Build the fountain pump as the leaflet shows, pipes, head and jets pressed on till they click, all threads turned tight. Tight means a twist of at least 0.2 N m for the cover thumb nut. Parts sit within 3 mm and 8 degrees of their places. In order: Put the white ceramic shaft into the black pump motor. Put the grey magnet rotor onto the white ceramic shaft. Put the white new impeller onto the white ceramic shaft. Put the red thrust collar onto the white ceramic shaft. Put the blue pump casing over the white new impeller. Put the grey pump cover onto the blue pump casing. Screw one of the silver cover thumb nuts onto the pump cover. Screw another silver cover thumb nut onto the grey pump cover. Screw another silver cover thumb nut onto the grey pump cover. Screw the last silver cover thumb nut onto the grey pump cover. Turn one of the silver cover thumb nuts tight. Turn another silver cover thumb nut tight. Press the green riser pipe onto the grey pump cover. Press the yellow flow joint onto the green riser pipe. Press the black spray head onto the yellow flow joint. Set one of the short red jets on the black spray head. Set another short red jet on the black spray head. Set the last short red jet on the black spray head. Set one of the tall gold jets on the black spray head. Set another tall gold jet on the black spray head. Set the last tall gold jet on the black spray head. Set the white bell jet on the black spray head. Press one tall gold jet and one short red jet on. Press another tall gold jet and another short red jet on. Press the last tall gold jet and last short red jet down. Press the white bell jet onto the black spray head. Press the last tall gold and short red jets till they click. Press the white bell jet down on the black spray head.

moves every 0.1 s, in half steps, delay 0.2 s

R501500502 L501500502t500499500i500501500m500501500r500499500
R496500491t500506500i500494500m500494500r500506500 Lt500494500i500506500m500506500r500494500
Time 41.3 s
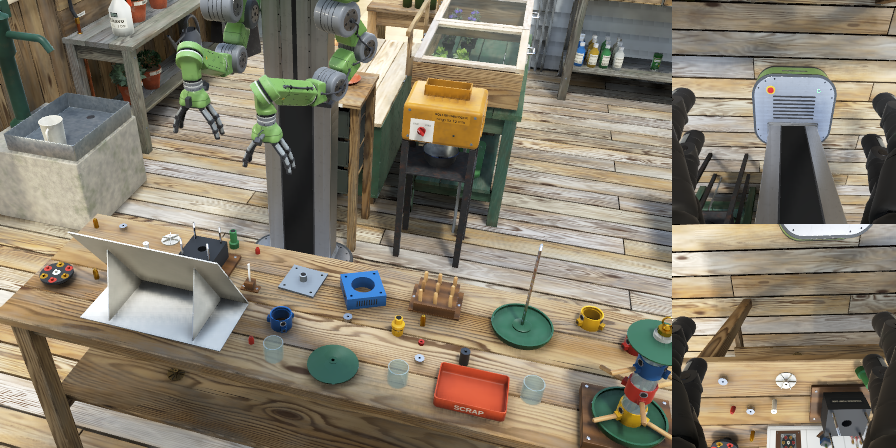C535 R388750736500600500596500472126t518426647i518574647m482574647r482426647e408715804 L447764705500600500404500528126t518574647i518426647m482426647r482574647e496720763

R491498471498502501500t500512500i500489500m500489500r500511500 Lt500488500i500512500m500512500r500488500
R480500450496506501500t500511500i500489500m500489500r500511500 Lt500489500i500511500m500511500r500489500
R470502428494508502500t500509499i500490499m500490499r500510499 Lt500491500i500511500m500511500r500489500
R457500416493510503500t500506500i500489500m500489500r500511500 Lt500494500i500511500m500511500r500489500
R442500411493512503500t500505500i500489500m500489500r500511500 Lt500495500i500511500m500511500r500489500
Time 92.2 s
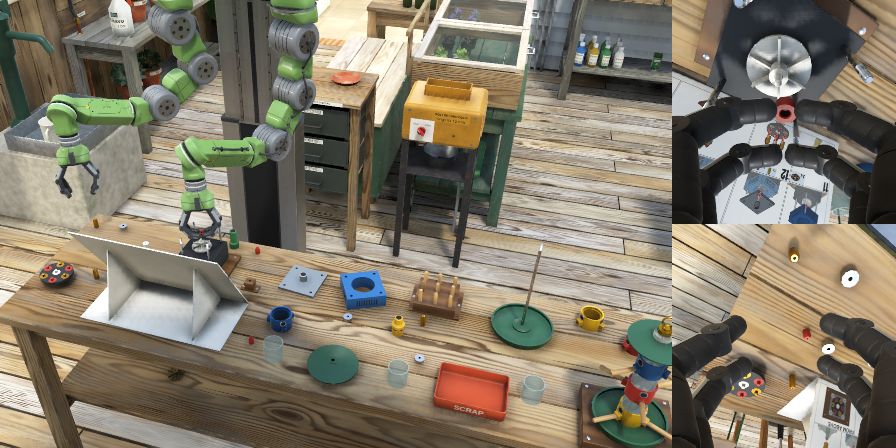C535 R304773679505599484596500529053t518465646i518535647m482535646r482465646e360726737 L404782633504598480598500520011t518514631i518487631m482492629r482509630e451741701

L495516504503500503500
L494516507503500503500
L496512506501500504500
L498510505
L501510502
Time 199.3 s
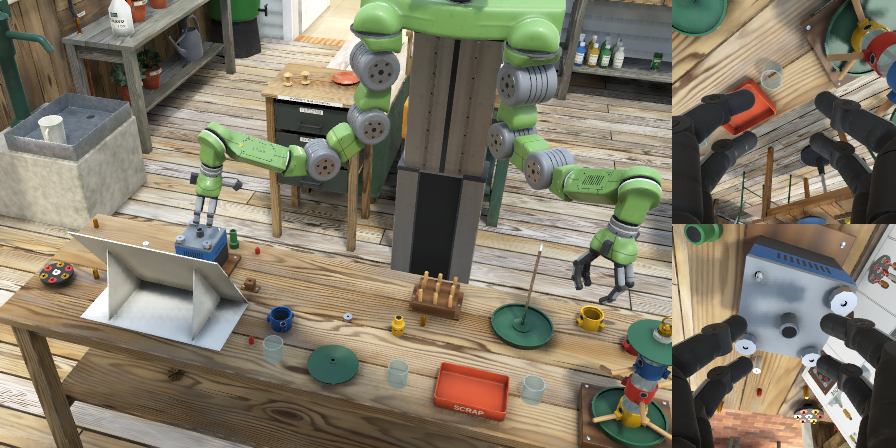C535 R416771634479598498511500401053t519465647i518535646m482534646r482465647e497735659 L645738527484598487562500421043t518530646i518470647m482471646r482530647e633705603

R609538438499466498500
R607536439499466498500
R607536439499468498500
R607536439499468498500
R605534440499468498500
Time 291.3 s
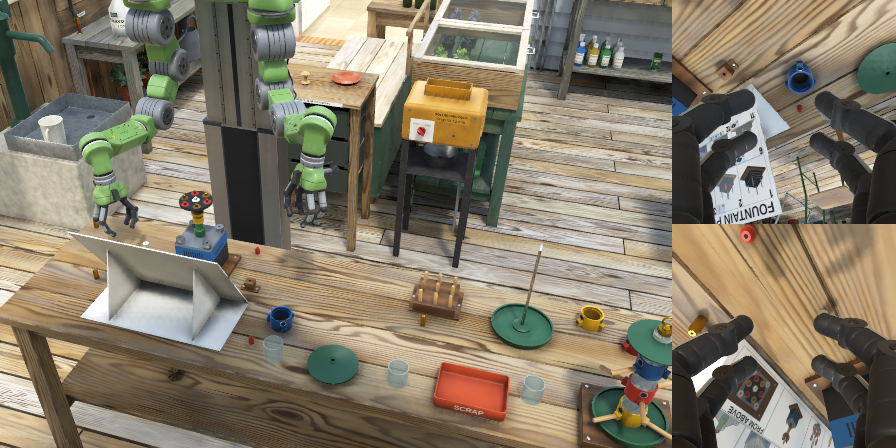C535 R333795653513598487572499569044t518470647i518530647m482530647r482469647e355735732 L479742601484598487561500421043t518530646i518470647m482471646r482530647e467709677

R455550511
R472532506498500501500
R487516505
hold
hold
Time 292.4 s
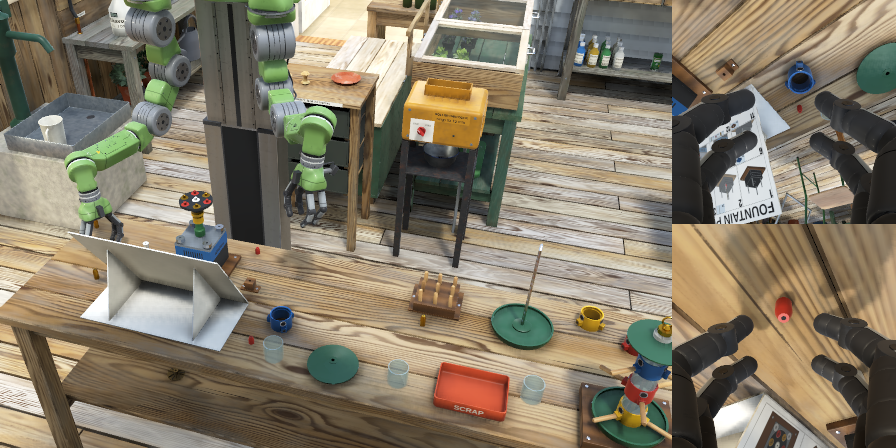C535 R324805654514598485572500569044t518470647i518530647m482530647r482469647e353737731 L479742601484598487561500421043t518530646i518470647m482471646r482530647e467709677

R501498502
hold
R501502502t500503500i500497500m500497500r500503500
R501516502t500508500i500492500m500492500r500509500
R503528503t500512500i500488500m500488500r500513500
R501528504t500512500i500488500m500488500r500513500
R499516503t500511500i500488500m500488500r500512500
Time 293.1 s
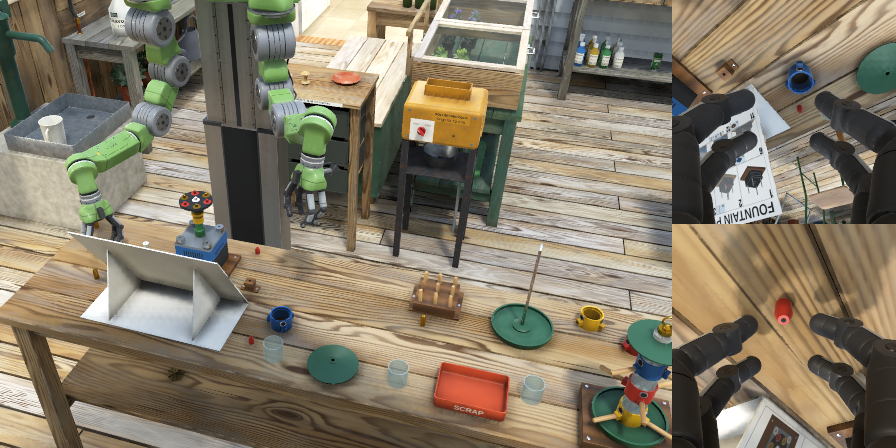C535 R325808654514598486572500569029t518478647i518523647m482523647r482477647e353738731 L479742601484598487561500421043t518530646i518470647m482471646r482530647e467709677

R499506503t500503499i500496499m500496499r500505498
Rt500507497i500490496m500490496r500510496
R501500502t500510496i500487494m500487494r500513494
Rt500509497i500488496m500489496r500511496
hold
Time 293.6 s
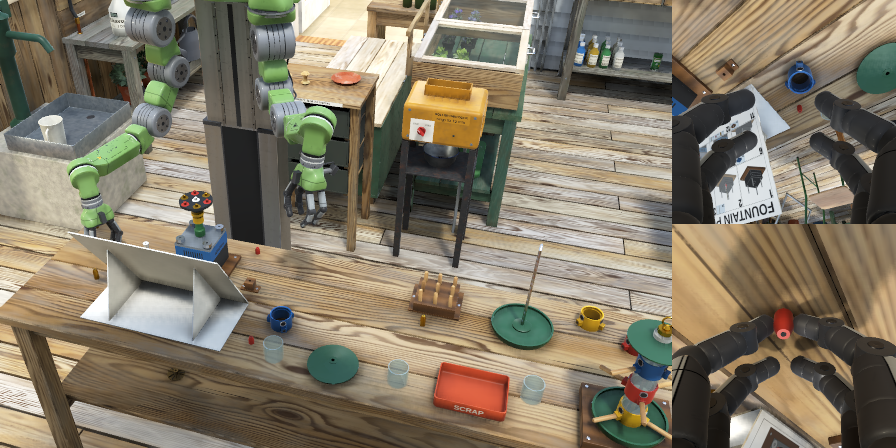C535 R325811655514598485572500569010t518487646i518514646m482508643r482493643e353739731 L479742601484598487561500421043t518530646i518470647m482471646r482530647e467709677

R498496501i500488496
R500478500
R501456502
R504430500
R506408500
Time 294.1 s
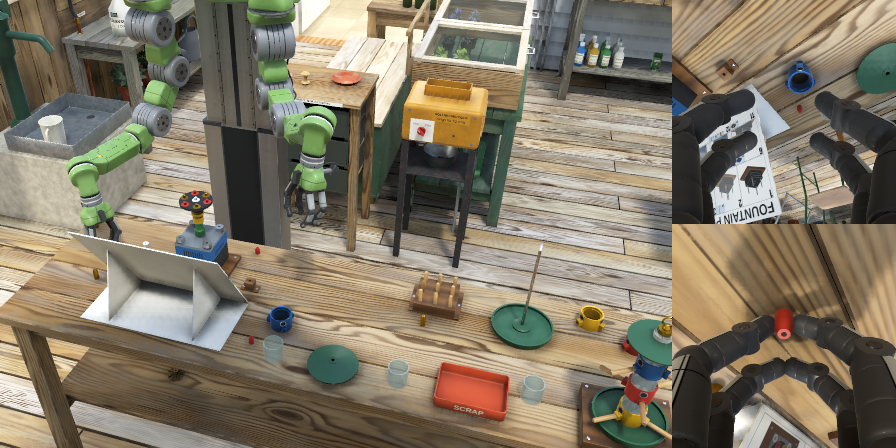C535 R325806654514598485572500569010t518488646i518513646m482507643r482494643e353738731 L479742601484598488561500421043t518530646i518470647m482471646r482530647e467709677

R508392499502498499500
R512384498502496499500
R521382494502496499500
R538390487502492499500
R567422478501486497500
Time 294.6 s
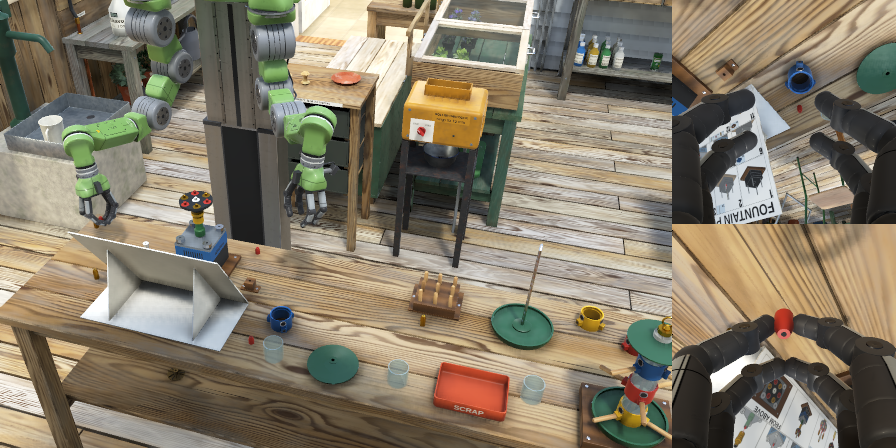C535 R328777653514598486571501571010t518488646i518513646m482507643r482494643e353731730 L479742601484598488561500421043t518530646i518470647m482471646r482530647e467709677

R595458469501482497500
R610482462500480500500
R613492460500478500500
R612496463499478498500
R608490464499482498500
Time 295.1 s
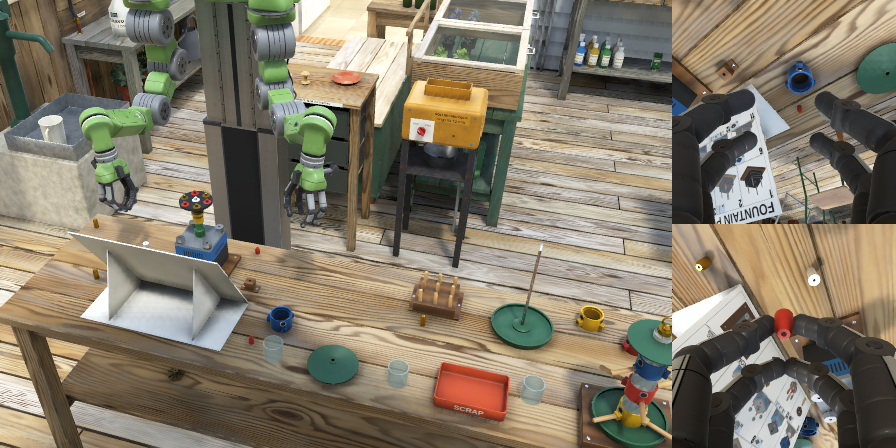C535 R353766644515598489558500581010t518488646i518513646m482507643r482494643e356727724 L479742601484598487561500421043t518530646i518470647m482471646r482530647e467709677

R586454473
R557414482499504498500
R539392489499514498500
R538392492499518498500
R561420485499520498500e520450469
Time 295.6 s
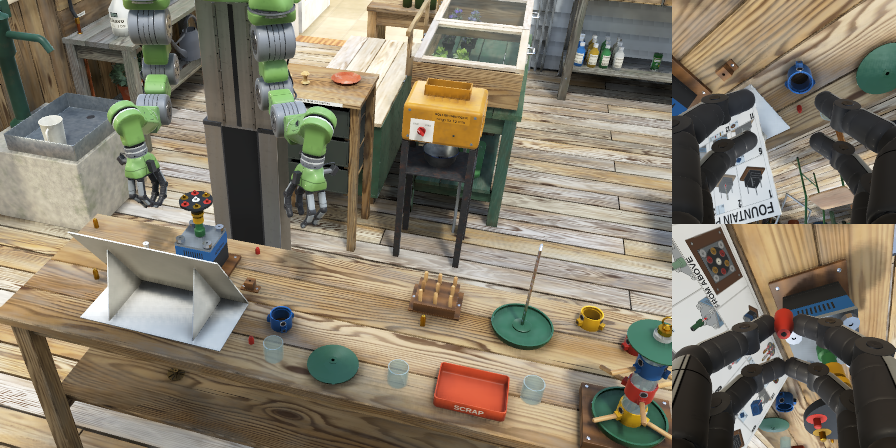C535 R374750637516598489556500583010t518488646i518513646m482507643r482494643e361719715 L479742601484598488561500421043t518530646i518470647m482471646r482530647e467709677

R587454475499522498500e531464464
R590492472500520500500e535484467
R580518475500516500500e531502475
R556524485499510498500
R534520493499506498500
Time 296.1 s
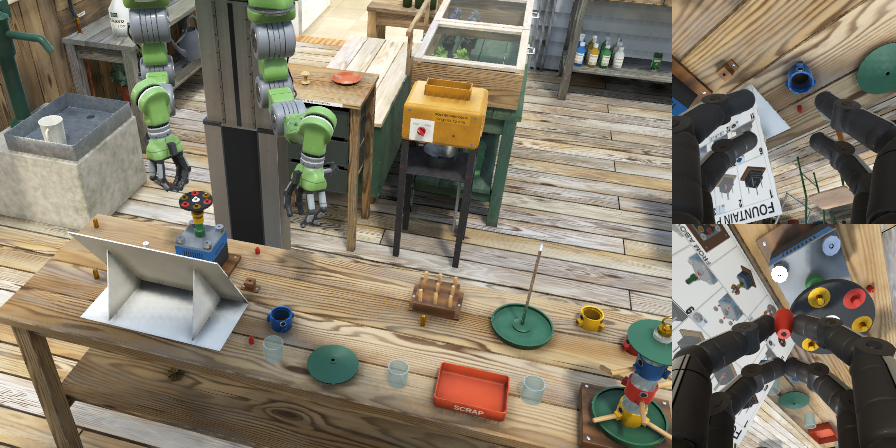C535 R394741631513598487570500571010t518488646i518513646m482507643r482494643e368711707 L479742601484598488561500421043t518530646i518470647m482471646r482530647e467709677

R513510499497504499500
hold
R497500503499500498500
hold
R498500501
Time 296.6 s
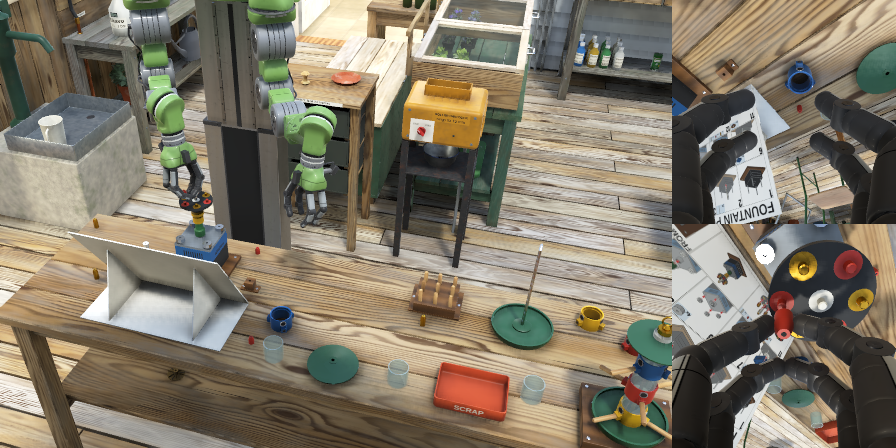C535 R399743629514598486572500569010t518488646i518513646m482507643r482494643e370713706 L479741601484598487561500421043t518530646i518470647m482471646r482530647e467709677

R498506501
R496512501499500498500
R496512501
R497510503
R499510503
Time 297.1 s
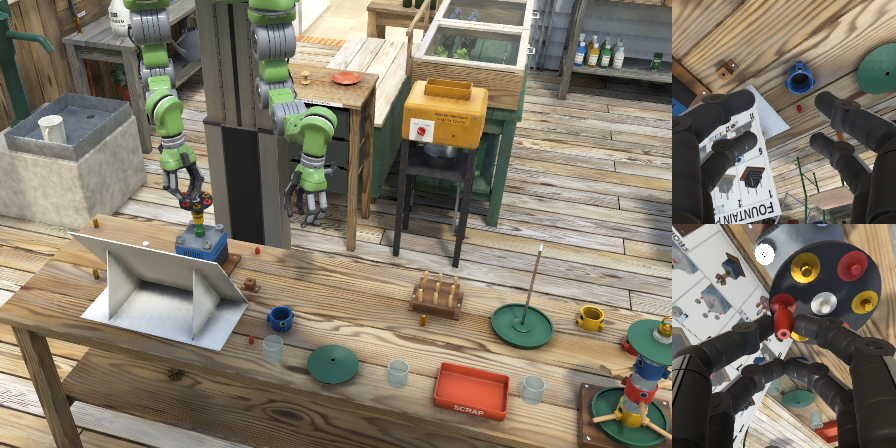C535 R399746629515598486572499569010t518488646i518513646m482507643r482494643e370715706 L479742601484598488561500421043t518530646i518470647m482471646r482530647e467709677

R499512503
R499512503
R499510503
R499506503
hold
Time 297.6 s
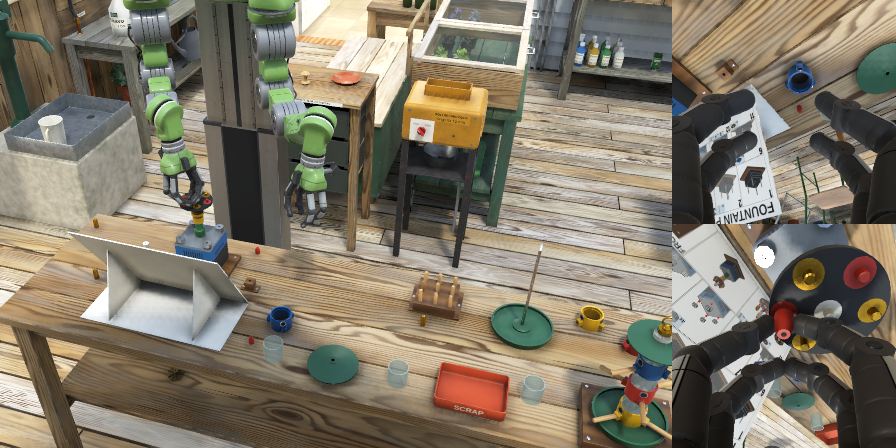C535 R399749629515598486572499569010t518488646i518513646m482507643r482494643e370717707 L479742601484598488561500421043t518530646i518470647m482471646r482530647e467709677

hold
Rt500504498i500494498m500498499r500502499
R499498503t500501500i500499500m500499500r500501500
Rt500499500i500501500m500501500r500499500
Rt500498500i500502500m500502500r500498500
Rt500498500i500502500m500502500r500498500
Rt500497500i500503500m500503500r500497500
R497496503t500496500i500504500m500507501r500492501
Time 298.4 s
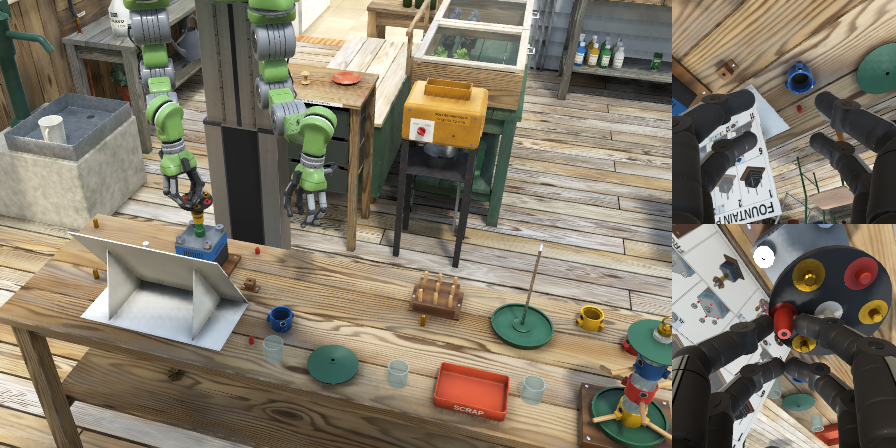C535 R399749629515598486572499569014t518485646i518516646m482509644r482492644e370717707 L479742601484598488561500421043t518530646i518470647m482471646r482530647e467709677

R497492503t500496500m500508502r500491502
R499476503m500508502r500492502
R499460503m500505502r500495502
R499456503m500503501r500497501
R499464503
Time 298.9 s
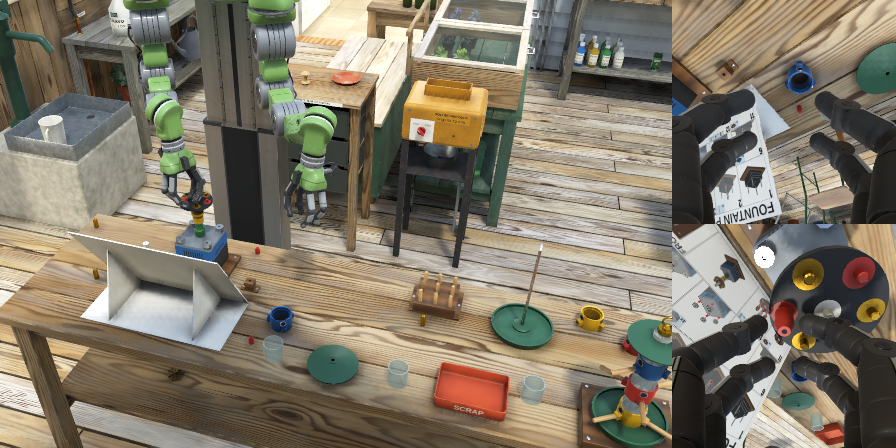C535 R398745629515598486572499569023t518481646i518519646m482517646r482483646e370714706 L479742601484598488561500421043t518530646i518470647m482471646r482530647e467709677

R499478503
Rr500499500
Rm500501500
hold
hold
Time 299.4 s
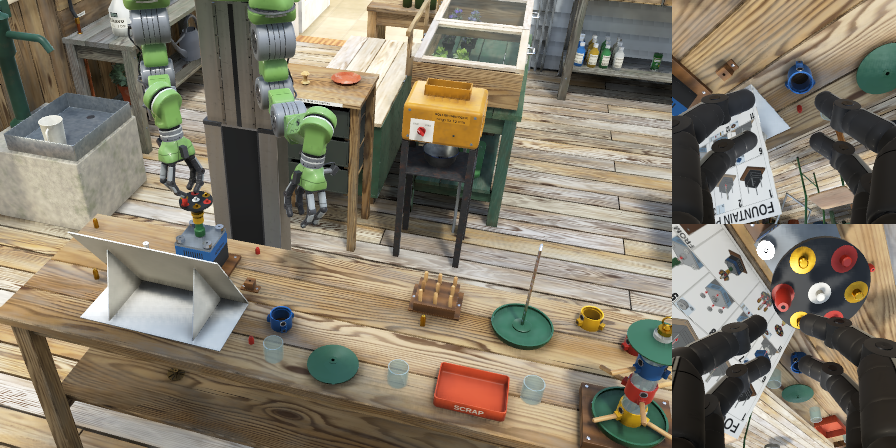C535 R398739629515598486572499569023t518480646i518520646m482520646r482480646e370711705 L479742601484598488561500421043t518530646i518470647m482471646r482530647e467709677

hold
hold
R497498503
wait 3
R516488513500496500500t500494500i500506500m500506500r500494500
R535482525500494500500t500490500i500510500m500510500r500490500
R560488539500490500500
R582498550500486500500
R595514557500484500500
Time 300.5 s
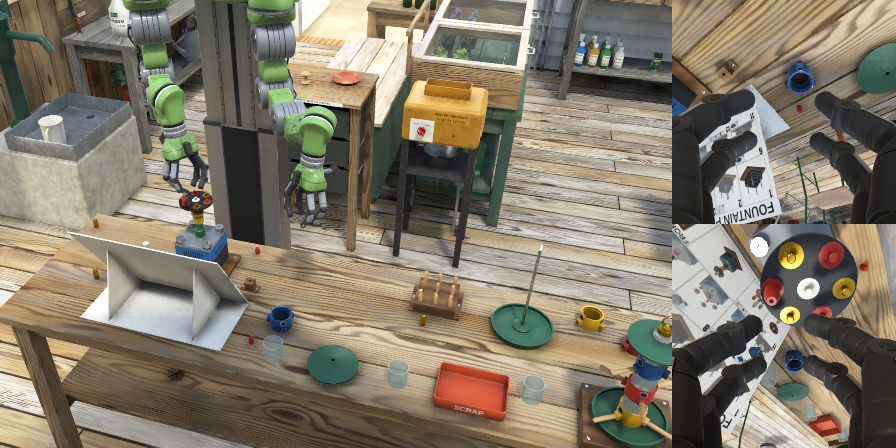C535 R404737632515598486570499571037t518473646i518526646m482527646r482474646e373710707 L479742601484598488561500421043t518530646i518470647m482471646r482530647e467709677

R600532558500484500500i500501500
R589558553502484499500
R576580546501486497500
R557600536499490498500
R541612527499494498500e499548524
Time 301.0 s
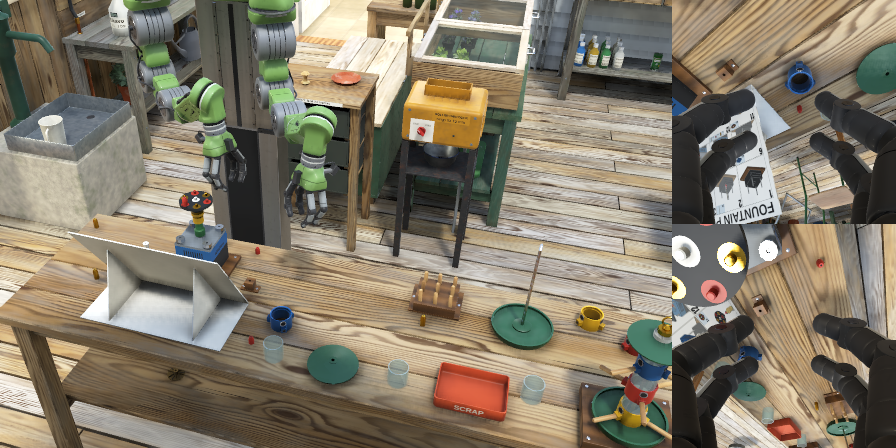C535 R429747646516598489559500581043t518471646i518530646m482530646r482470646e381719712 L479742601484598488561500421043t518530646i518470647m482471646r482530647e467709677

R529620521499494498500
R522624517
R518624514499498498500
R518620512499496498500
R515610511
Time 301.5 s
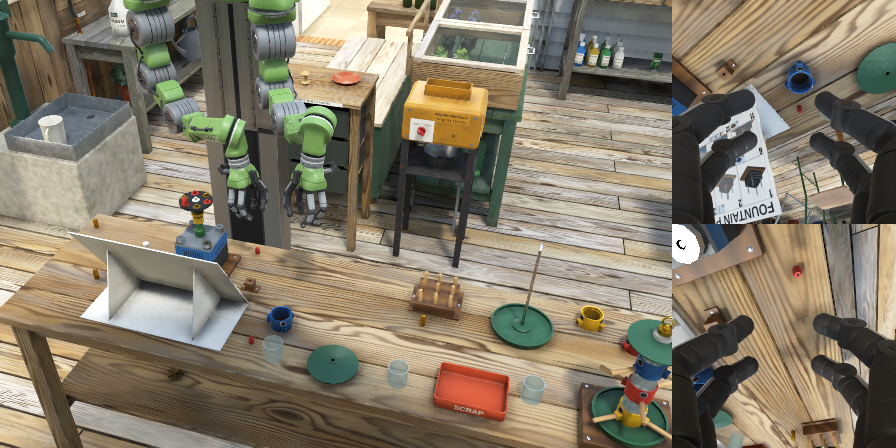C535 R440782652516598490554500584043t518470646i518530646m482530646r482470646e381731717 L479742601484598487561500421043t518530646i518470647m482471646r482530647e467709677

R513592510499498498500
R509568507
R504544505
R501520502497500499500
hold
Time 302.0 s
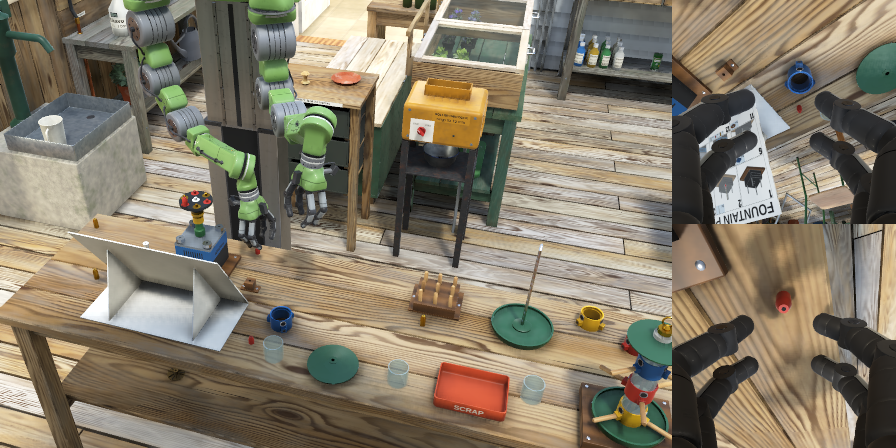C535 R444803654517598491552499586043t518470646i518530646m482530646r482470646e382735718 L479742601484598487561500421043t518530646i518470647m482471646r482530647e467709677

hold
hold
hold
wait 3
R498516501t500505500i500495500m500495500r500505500 L513502510
R498532501t500511500i500489500m500489500r500511500 L531508520e509496512
